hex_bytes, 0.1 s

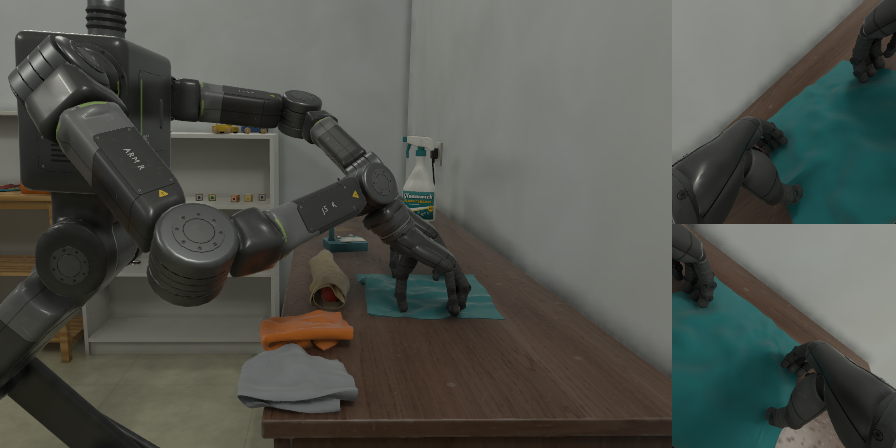R 156 293 856, 1 100 5, 100 -1 2, 64, tips 14 7 124, 21 86 126, 4 86 125, -12 85 122, -27 83 111. L 166 293 1048, 1 100 -6, -99 2 14, 64, tips 14 -5 124, 21 -84 125, 4 -85 125, -12 -84 122, -28 -84 109. Base. Camera 1108, 0 18 98, 100 -1 0

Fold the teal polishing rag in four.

8047F27FF8008008006DC8008008008007F480A8008008008007F38008008008008018177FF8008008006FB8007EE7FF80080D80080080D80080080D8007FF818801800800800
